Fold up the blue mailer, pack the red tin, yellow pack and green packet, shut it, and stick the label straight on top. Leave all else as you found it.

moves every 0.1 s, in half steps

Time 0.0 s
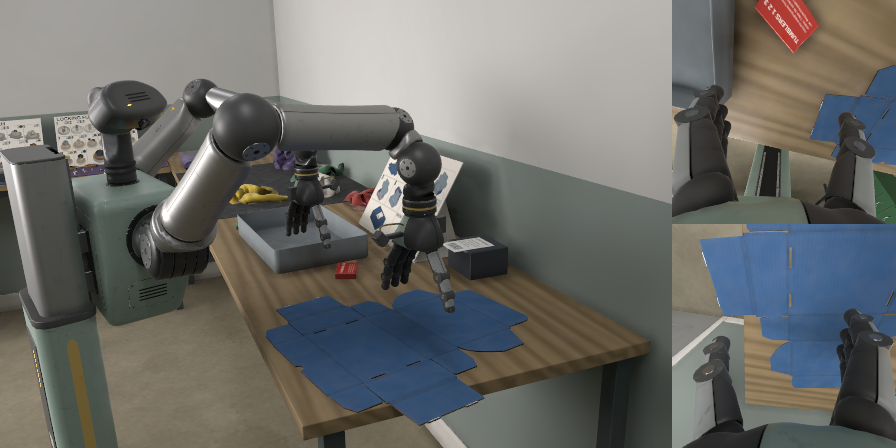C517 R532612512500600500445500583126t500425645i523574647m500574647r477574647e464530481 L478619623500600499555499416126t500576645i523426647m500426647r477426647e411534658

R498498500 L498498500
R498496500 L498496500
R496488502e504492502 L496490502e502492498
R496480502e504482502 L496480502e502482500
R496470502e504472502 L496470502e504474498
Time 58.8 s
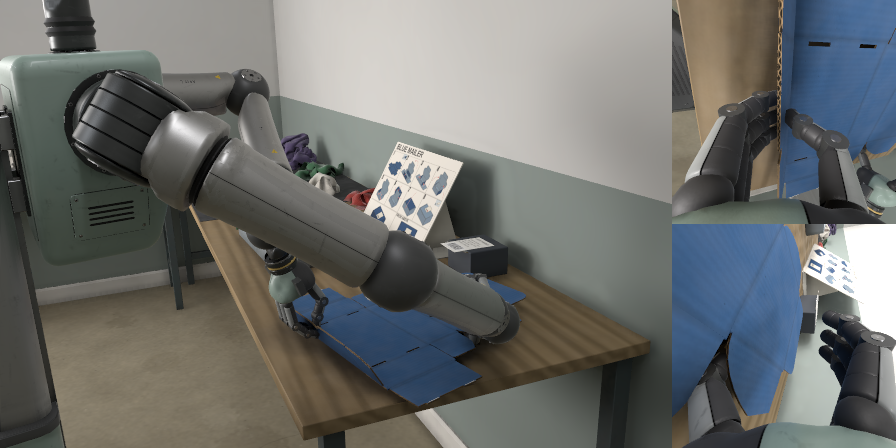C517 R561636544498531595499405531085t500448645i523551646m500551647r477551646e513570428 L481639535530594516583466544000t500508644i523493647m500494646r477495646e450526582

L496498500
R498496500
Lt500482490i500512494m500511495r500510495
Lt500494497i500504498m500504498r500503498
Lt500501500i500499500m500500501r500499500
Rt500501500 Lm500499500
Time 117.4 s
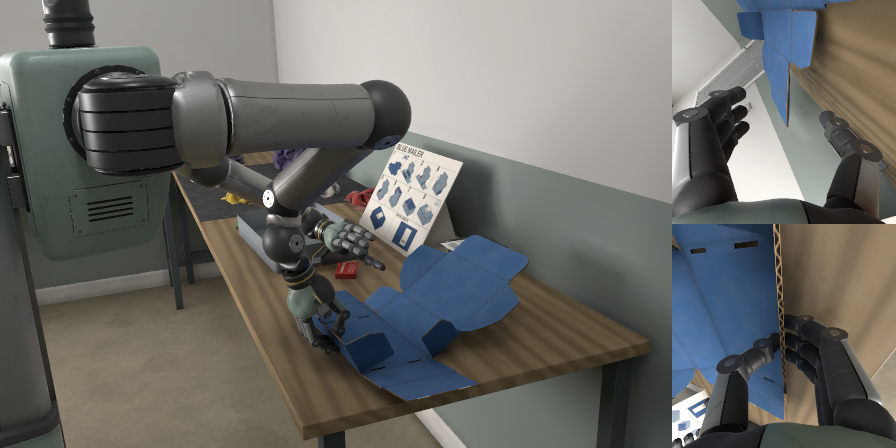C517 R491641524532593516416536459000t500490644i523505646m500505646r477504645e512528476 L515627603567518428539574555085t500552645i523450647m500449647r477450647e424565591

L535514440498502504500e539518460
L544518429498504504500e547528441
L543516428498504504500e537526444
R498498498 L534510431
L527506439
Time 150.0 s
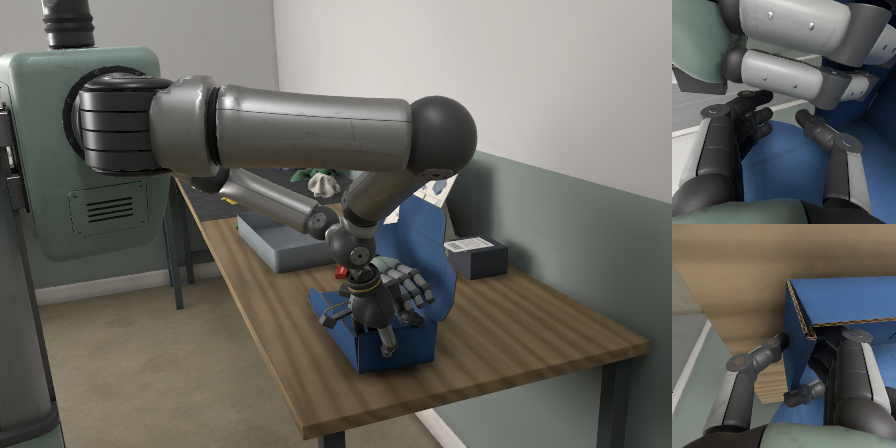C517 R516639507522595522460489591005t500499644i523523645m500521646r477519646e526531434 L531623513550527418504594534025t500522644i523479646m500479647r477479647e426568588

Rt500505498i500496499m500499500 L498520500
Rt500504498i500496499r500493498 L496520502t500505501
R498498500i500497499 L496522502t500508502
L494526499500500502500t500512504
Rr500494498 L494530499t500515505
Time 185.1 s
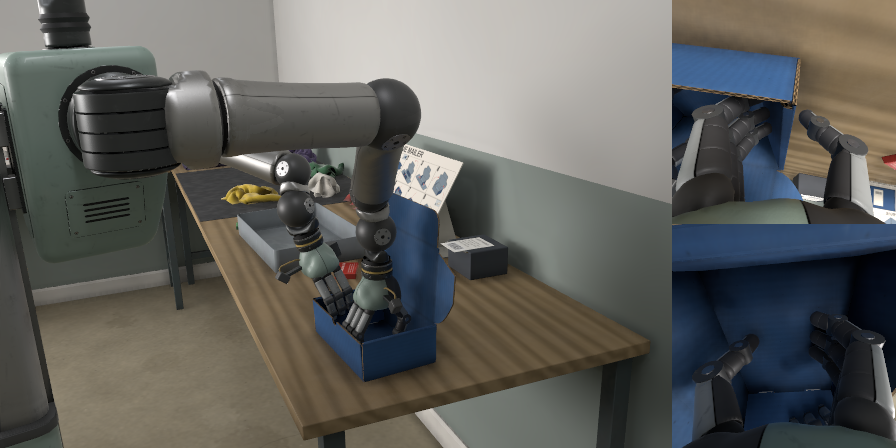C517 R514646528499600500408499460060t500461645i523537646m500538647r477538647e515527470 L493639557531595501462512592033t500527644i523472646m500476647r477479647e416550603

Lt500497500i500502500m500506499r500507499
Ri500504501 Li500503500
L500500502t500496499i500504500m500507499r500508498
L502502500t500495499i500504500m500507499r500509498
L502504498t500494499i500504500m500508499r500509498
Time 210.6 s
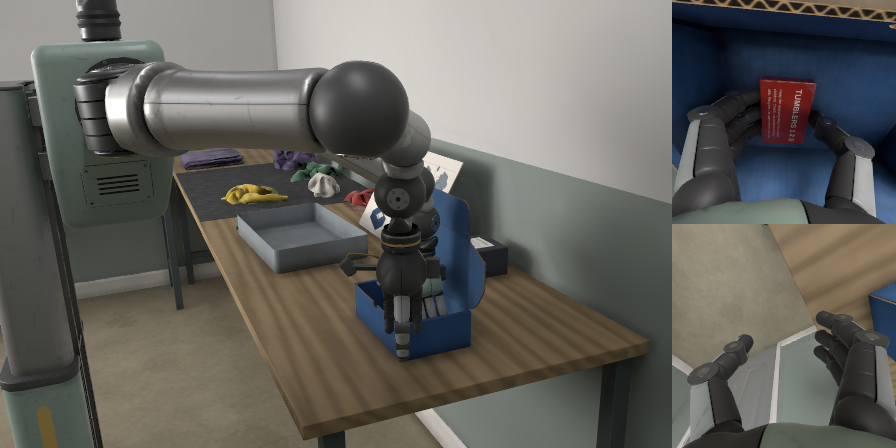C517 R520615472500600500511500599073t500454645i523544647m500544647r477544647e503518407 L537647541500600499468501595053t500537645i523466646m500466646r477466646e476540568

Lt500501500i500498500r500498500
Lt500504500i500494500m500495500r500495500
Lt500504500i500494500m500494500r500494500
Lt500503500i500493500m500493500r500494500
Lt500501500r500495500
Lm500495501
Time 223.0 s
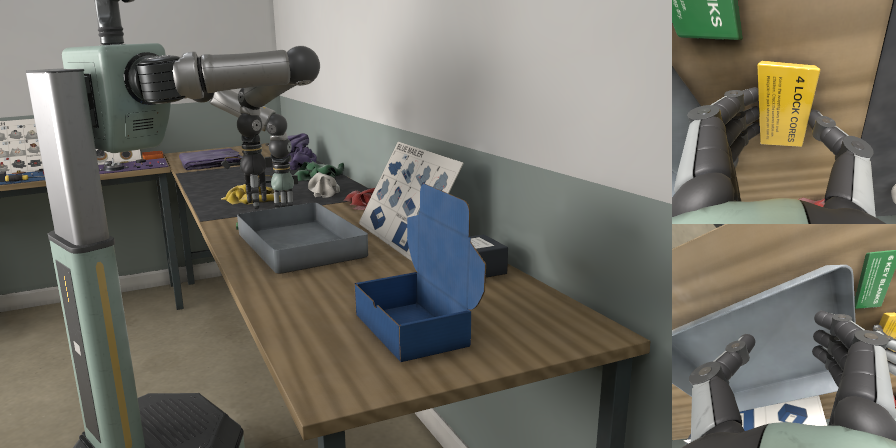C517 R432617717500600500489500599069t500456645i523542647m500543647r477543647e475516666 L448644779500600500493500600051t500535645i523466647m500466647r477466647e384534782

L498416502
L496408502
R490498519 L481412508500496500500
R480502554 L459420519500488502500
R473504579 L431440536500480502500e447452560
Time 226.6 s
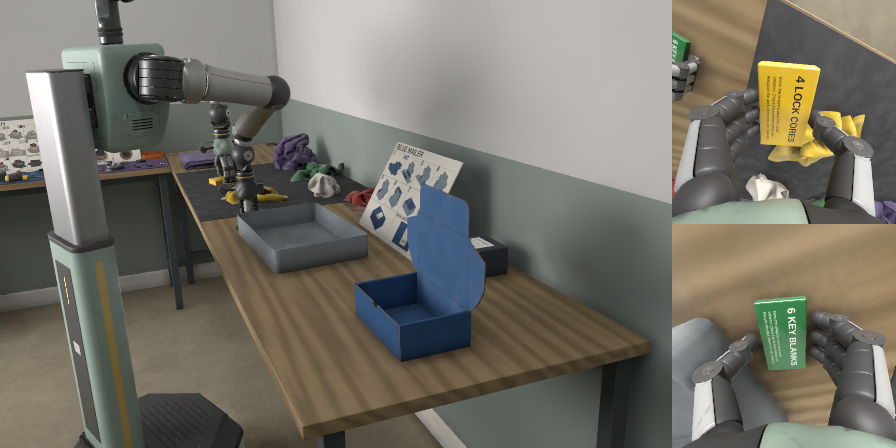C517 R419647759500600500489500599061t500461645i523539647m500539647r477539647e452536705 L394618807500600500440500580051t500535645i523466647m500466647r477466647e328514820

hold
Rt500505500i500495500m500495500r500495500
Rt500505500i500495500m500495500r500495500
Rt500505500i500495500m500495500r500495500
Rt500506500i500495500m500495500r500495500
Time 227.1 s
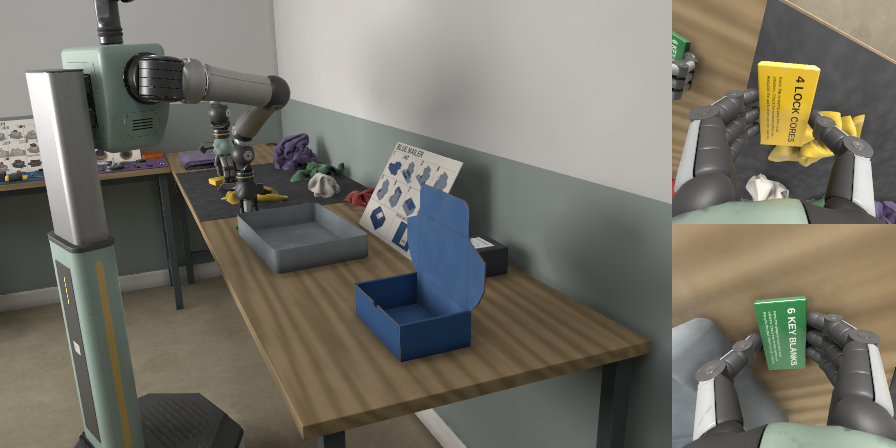C517 R419647759500600500489500599050t500465645i523533647m500533647r477533647e452536706 L394618807500600500440500580051t500535645i523466647m500466647r477466647e328514820

Rt500501500i500495500m500495500r500495500
Rt500503499i500499500m500499500r500499500
Rt500508498i500497499m500497499r500497499
Rt500514497i500495499m500495499r500495499
Rt500515497i500494499m500494499r500494499
Ri500493499m500493499r500493499
Rt500514497
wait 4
R500494496
R500466496
R500434498
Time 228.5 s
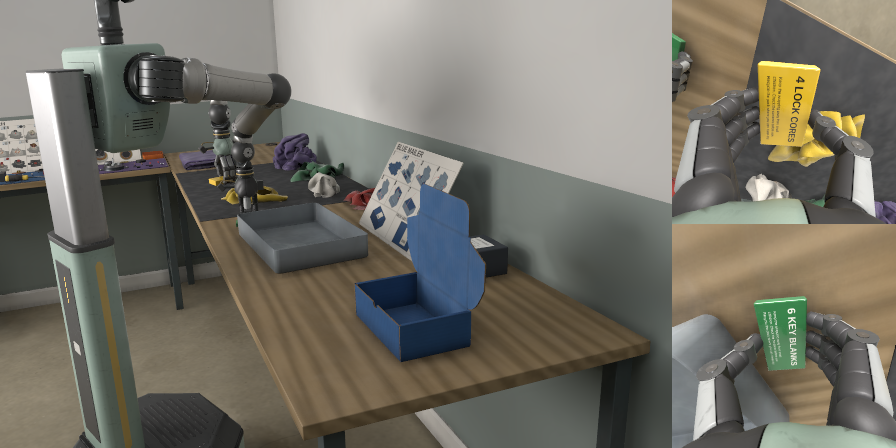C517 R419642759500600500489500599047t500467645i523532646m500532646r477532646e453535705 L394618807500600500440500580051t500535645i523466647m500466647r477466647e328514820

R500416498
R498416496500498500500
R507416489500490500500e515446492
R520422480498480500500e518440480
R538446464498460500500
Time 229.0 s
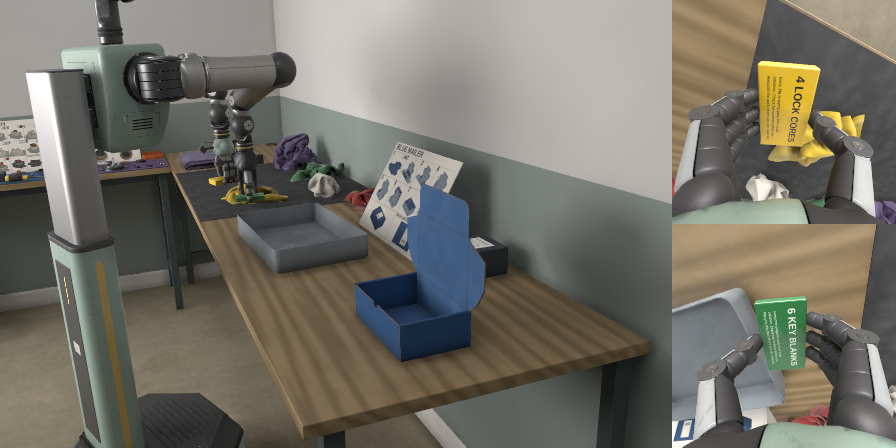C517 R422621756500600500478500597047t500467645i523532646m500532646r477532646e458520701 L394618807500600500440500580051t500535645i523466647m500466647r477466647e328514820

R552474450500444500500
R559488442500436500500
R559490442500434500500 L503496494
R557492444500436500500e526472447 L516498482500498500500
R559494442498434500500 L532498469500496500500
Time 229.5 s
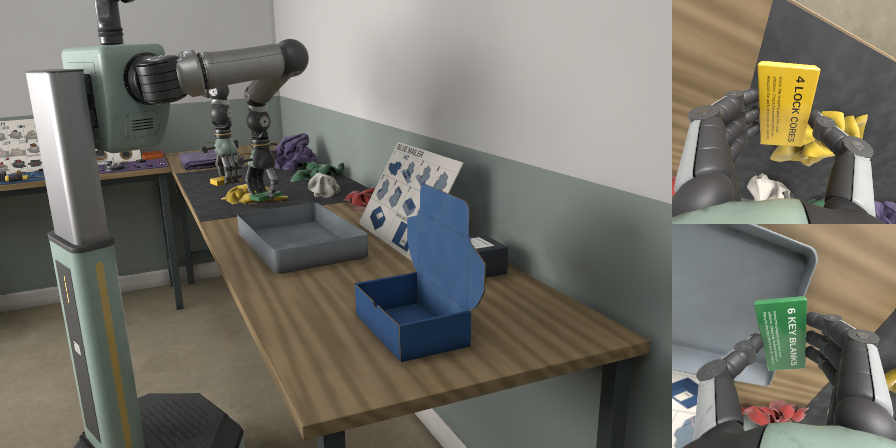C517 R438618742500600500426500567047t500467645i523532646m500532646r477532646e467512686 L396618805500600500440500580051t500535645i523466647m500466647r477466647e330514820

R561494443498434500500 L539498460500494500500
R559494444500436500500 L541496460502494500500
R557492444500436500500 L541498460502494500500
R559492442500434500500e515474439 L539498460500494500500
R559492444500434500500 L539498462500494500500
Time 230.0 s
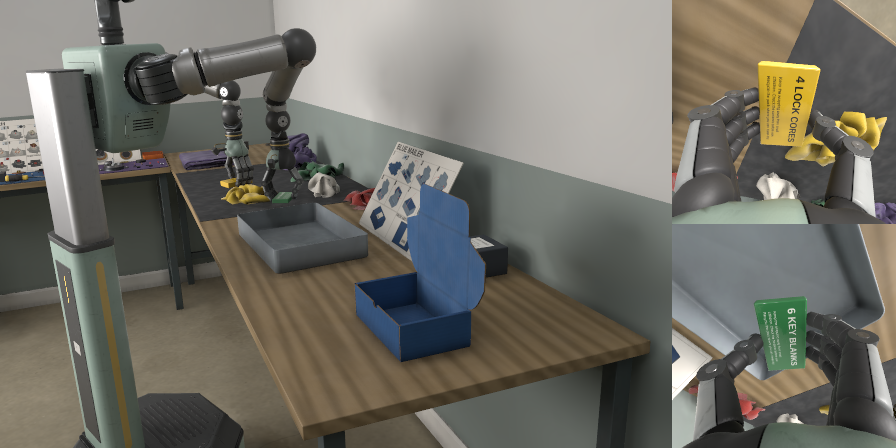C517 R454616727500600500401500512047t500467645i523532646m500532646r477532646e473505669 L408618795500600500435500576051t500535645i523466647m500466647r477466647e343516816

R554494448498438500500 L536496464500494500500
R532496465498462500500 L521498478
L505498493
hold
hold
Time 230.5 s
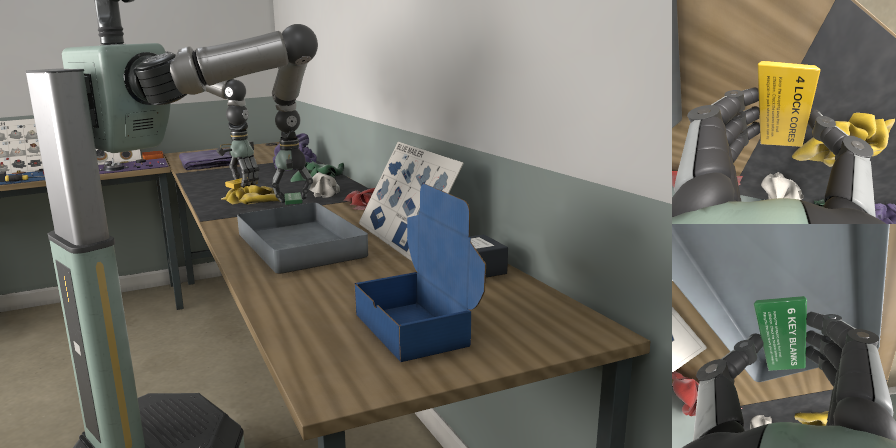C517 R460616721500600500401500489047t500467645i523532646m500532646r477532646e474503661 L412618791500600500434500575051t500535645i523466647m500466647r477466647e349517814

hold
R498498498500498500500
L502498498
Le506496497
R498498500 L498498498
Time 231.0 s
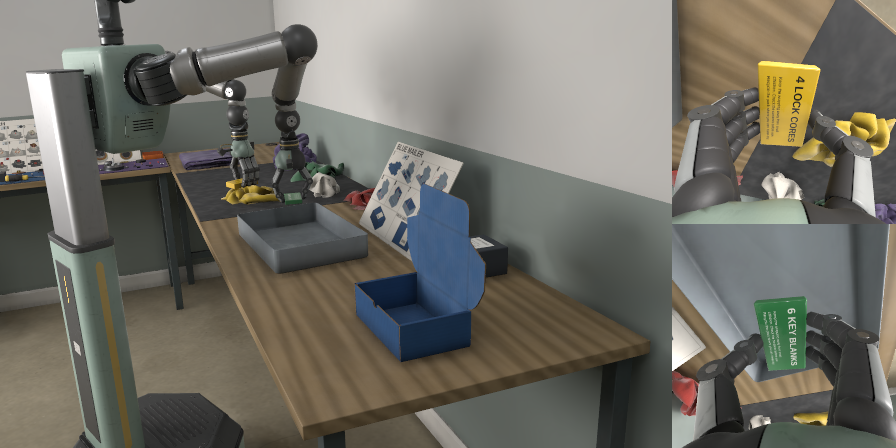C517 R460616721500600500401500488047t500467645i523532646m500532646r477532646e474503661 L412618791500600500434500575051t500535645i523466647m500466647r477466647e349516814

hold
hold
hold
B499497499
B498491497
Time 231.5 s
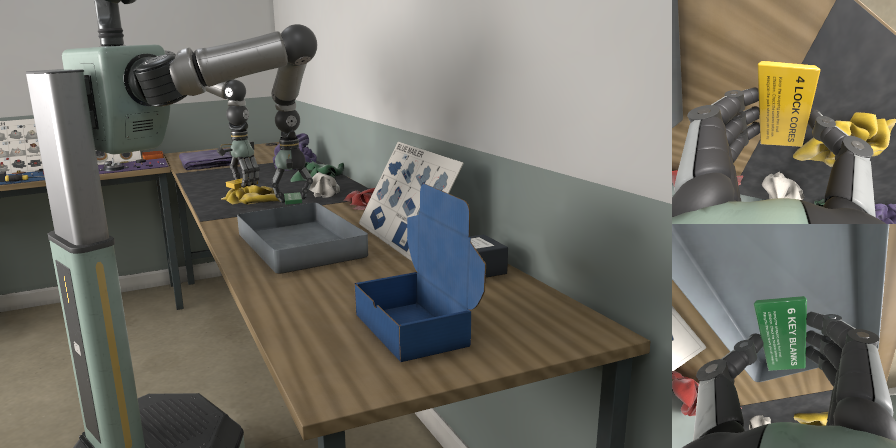C517 R460616720500600499401500489047t500467645i523532646m500532646r477532646e474503660 L412618790500600500434500575051t500535645i523466647m500466647r477466647e349516813

Li500508498r500507499 B497485496
B495479494
B494473492
L501496494 B492467490
B491462488
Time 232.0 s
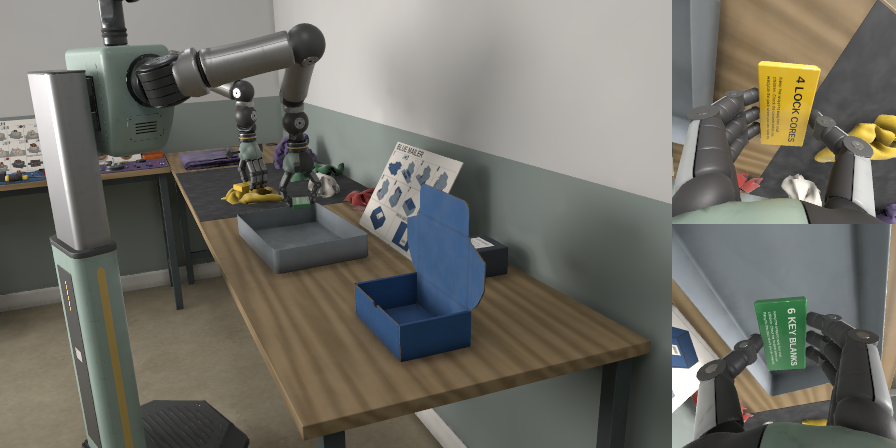C517 R468616704500600500400500491047t500467645i523532646m500532646r477532646e480503645 L423618775500600500436500577051t500535645i523467646m500466647r477466647e359516802

B489457486
B488452485
B488448484
B487443482
B485440481
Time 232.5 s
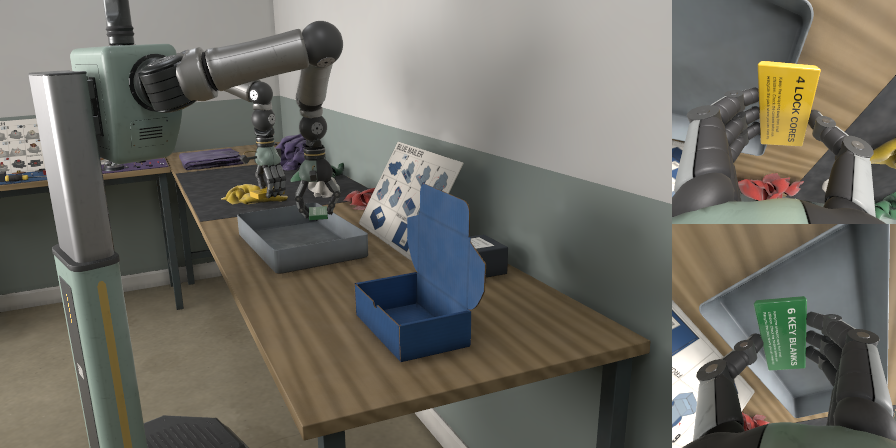C517 R483616670500600500400500498047t500467645i523532646m500532646r477532646e490503612 L442618744500600500441500581051t500535645i523467646m500466647r477466647e379516776

B484438481
B484435480
B484432479
B483432479
B483430478
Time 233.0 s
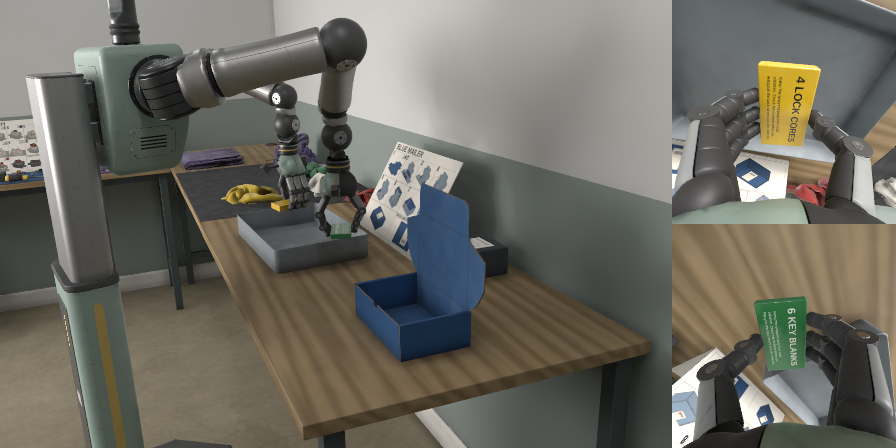C517 R499616625500600500400500506047t500467645i523532646m500532646r477532646e501503568 L463618702500600500447500585051t500535645i523467646m500466647r477466647e402516739

B482429477
B483429478
B483430478
B483431479
B483432479
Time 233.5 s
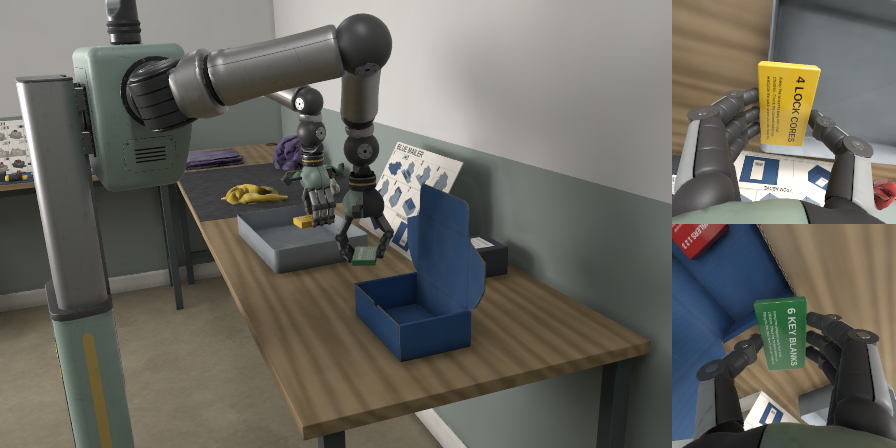C517 R511616576500600500401500514047t500467645i523532646m500532646r477532646e509503519 L482618656500600500455500589051t500535645i523467646m500466647r477466647e425516698

B484435480
B485439480
B485440481
B486444483
B488448484
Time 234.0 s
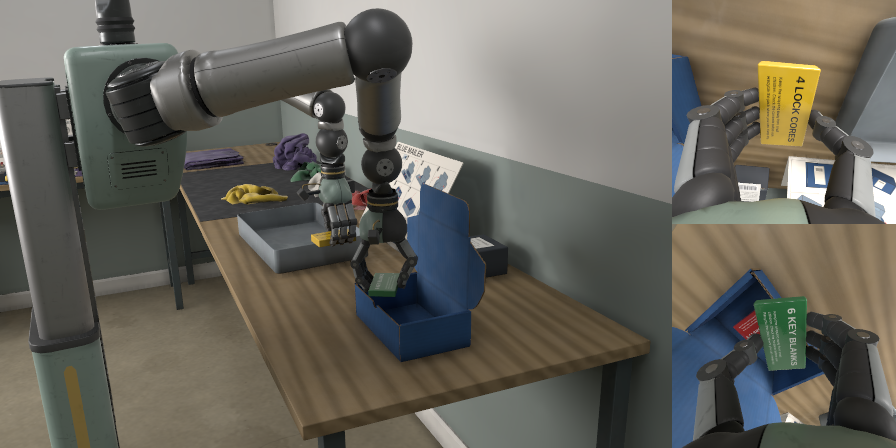C517 R518616533500600500402500521047t500467645i523532646m500532646r477532646e512503476 L495618615500600500461499592051t500535645i523467646m500466647r477466647e441516660

B489453485
B490458487
B491463489
B492467490
B494474492
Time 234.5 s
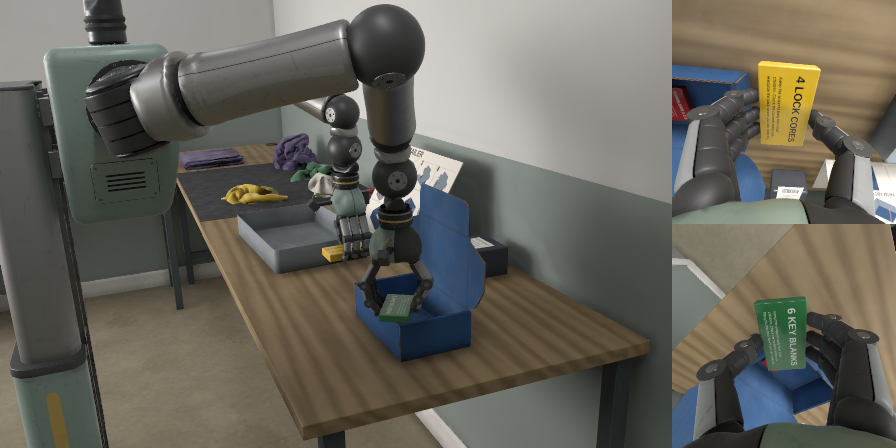C517 R521616506500600500403500525047t500467645i523532646m500532646r477532646e512503447 L502618589500600500465500594051t500535645i523467646m500466647r477466647e451516635

B495480493
B497486495
B498492498
hold
hold
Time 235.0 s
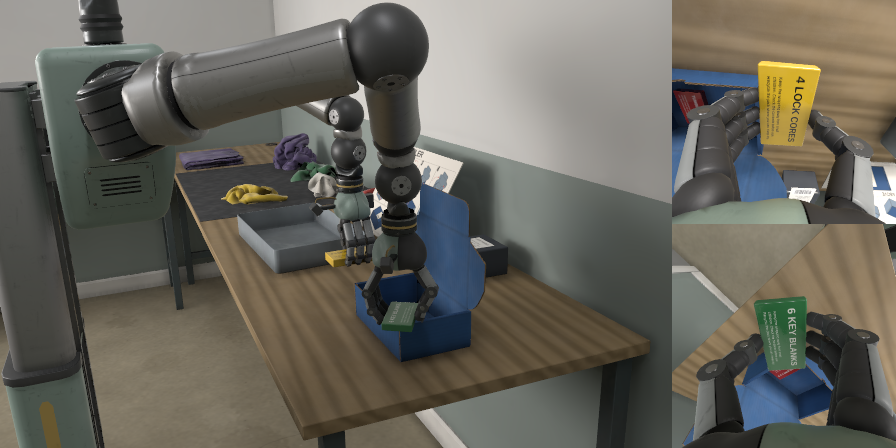C517 R522616500500600500404500526047t500467645i523532646m500532646r477532646e512503439 L503618583500600500466500594051t500535645i523467646m500466647r477466647e453516627

hold
hold
hold
R511500505500484500500 L530500471
R526502515500466500500 L562504449
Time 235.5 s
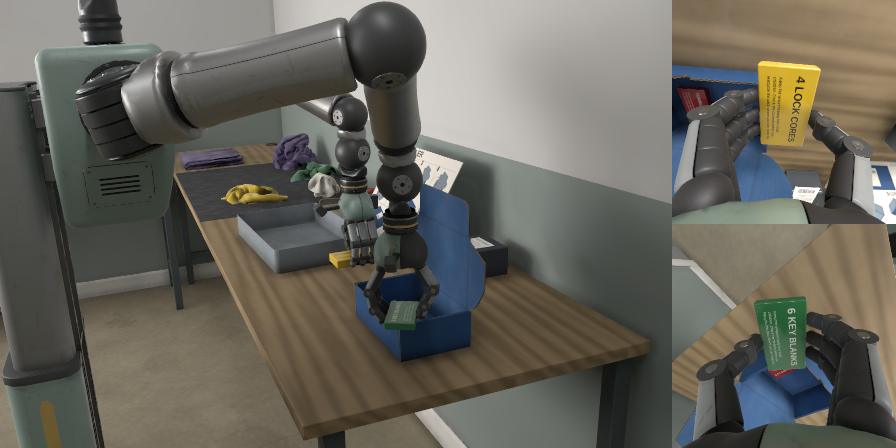C517 R524616501500600500402500518047t500467645i523532646m500532646r477532646e512503440 L508618579500600500466500594051t500535645i523467646m500466647r477466647e455516625

R534504518500460500500e507516523 L576506438
R534504518500460500500e508520519 L576506438
R530502516500460498500e505510523 L574506438
R528500517502460498500e505502531 L567512443
R528500517500462498500e504500535 L545534461
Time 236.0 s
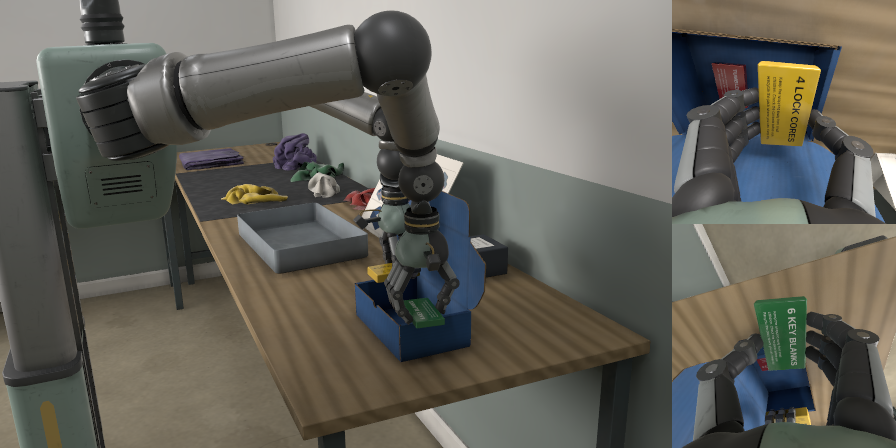C517 R533617506500600500402500480047t500467645i523532646m500532646r477532646e514505445 L528622563499600500466500594051t500535645i523467646m500466647r477466647e470520602

R528502517500464498500e504502535 L527560479
R517500514500478500500e502500520 L509576493
R503498506500492500500 L500576500500502498500
L496566502
L496554500
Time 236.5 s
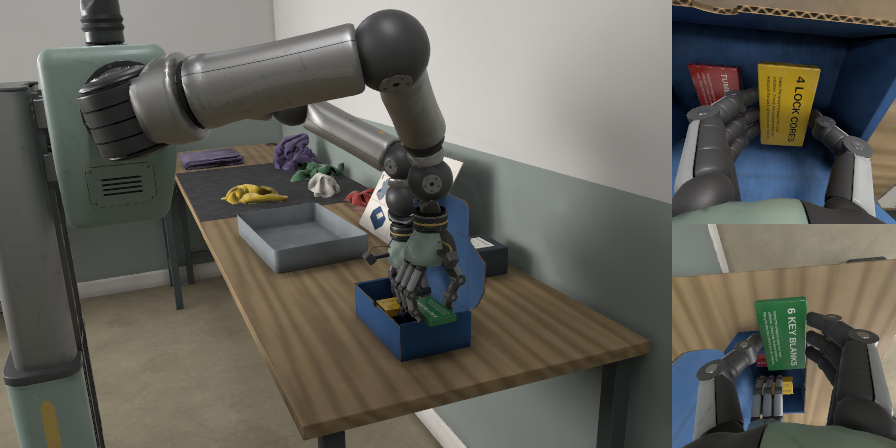C517 R536618508500600500406500467047t500467645i523532646m500532646r477532646e514505449 L530641561499600500467499594051t500535645i523467646m500466647r477466647e473533592

L496542500
R498498500 L498532502
L498516502
hold
L496502502
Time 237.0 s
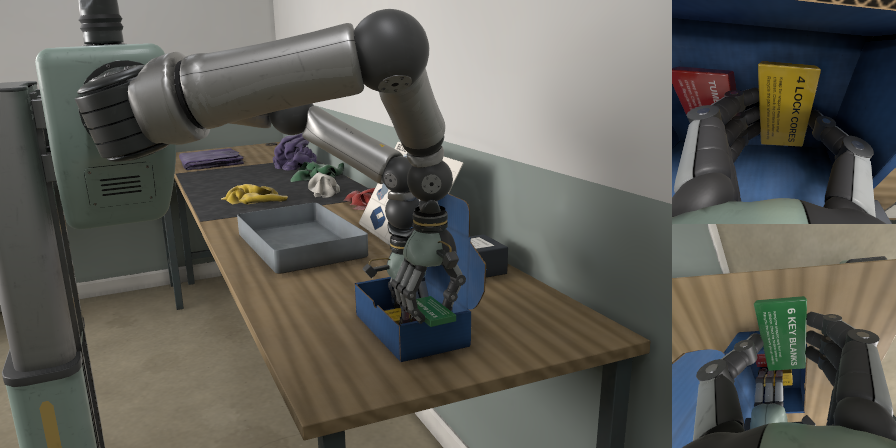C517 R536618508500600500406500467047t500467645i523532646m500532646r477532646e514505449 L530647561500600500467500594051t500536645i523467646m500467646r477467646e472537590

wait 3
Lt500493499i500504499m500504499r500503499
Lt500499500i500500501m500501500r500500501
Lt500501500i500499500m500499500r500499500
Li500499500r500499500
Lt500501500i500498500m500499500r500498500
Li500498500m500498500r500498500
Lt500504500i500495500m500495500r500495500
Li500494500m500494500r500494500
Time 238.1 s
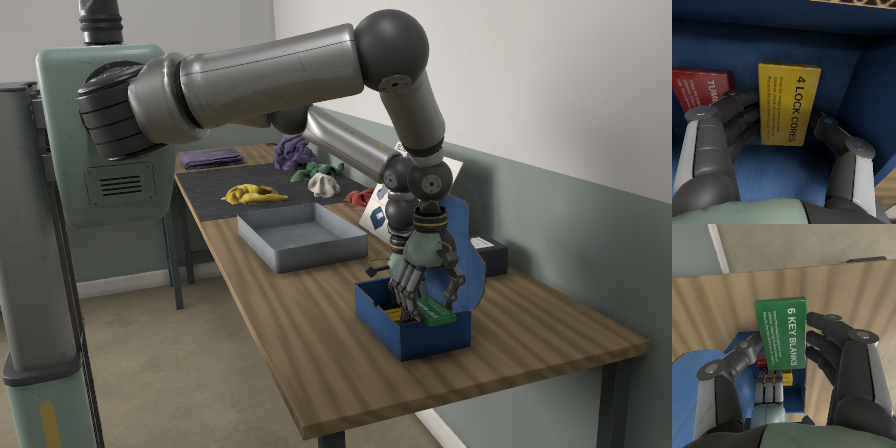C517 R536618508500600500406500467047t500467645i523532646m500532646r477532646e514505449 L530647561500600500467500594057t500539645i523465646m500465646r477464646e472537590

Li500494500m500494500r500494500
Lt500501500i500495501m500495501r500494501
Li500496501m500496501
Lm500496501
L494482499i500497500
L494444499r500498500
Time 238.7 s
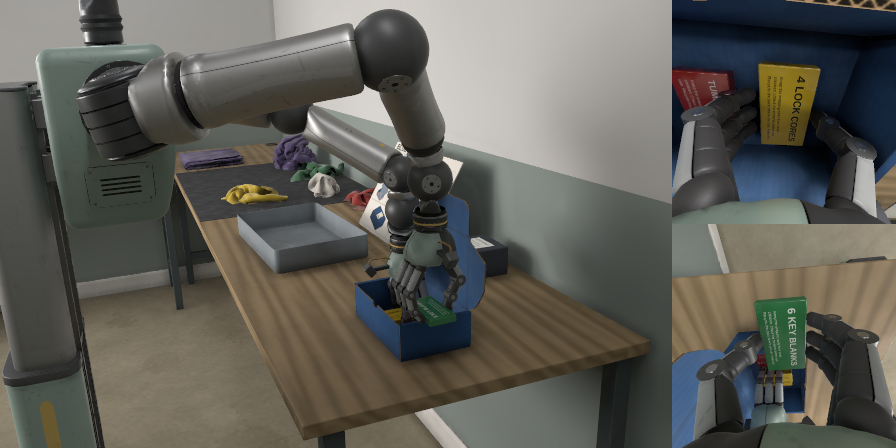C517 R537618508500600500406500467047t500467645i523532646m500532646r477532646e514505449 L530646561500600500467500594064t500541645i523459647m500459647r477459647e472537591

L494414499i500501500m500501500r500501500e502442520
L492406499i500502500m500502500r500503500
L485404508494494503500
L479408524485484508500m500502500
L469416543474472513500i500501500
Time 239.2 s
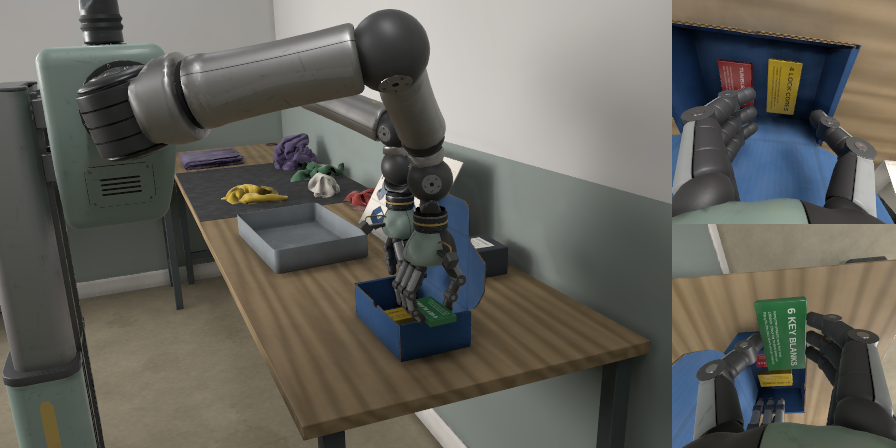C517 R536618507500600500406500467047t500467645i523532646m500532646r477532646e514505449 L528621563498600495462504592063t500541645i523460647m500460647r477460647e470522602

L459430560466460518500e455476591
R495500526 L451438573459452521500e442480602
R491502563 L447442572457452521500e430498597
R488504589 L454444567455452521500e430510584
R485506597 L463450562455452521500e434510569
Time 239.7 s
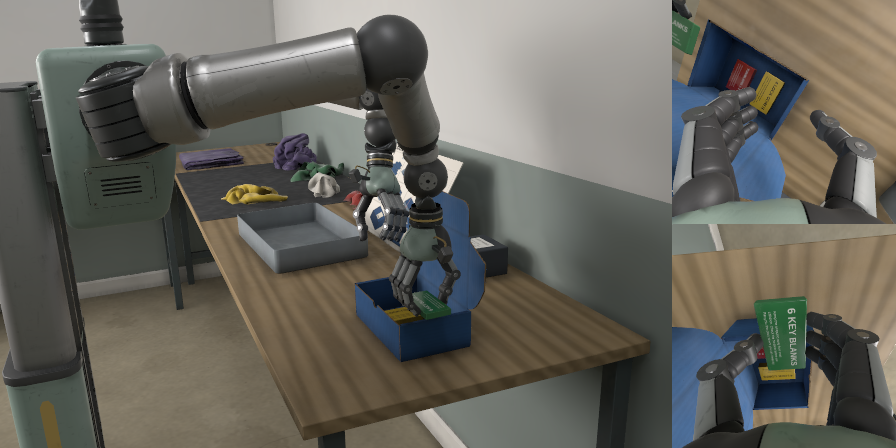C517 R535619519500600500406500467047t500467645i523532646m500532646r477532646e515507459 L516604579491590458426522564062t500541645i523461647m500461647r477461647e452519628

R487506599 L484450552455452521500e450506551
R487508595 L506456537457452521500
R489510591 L528460521457452523500
R490514589 L547462509457452521500
R490530569 L560464503458454519500
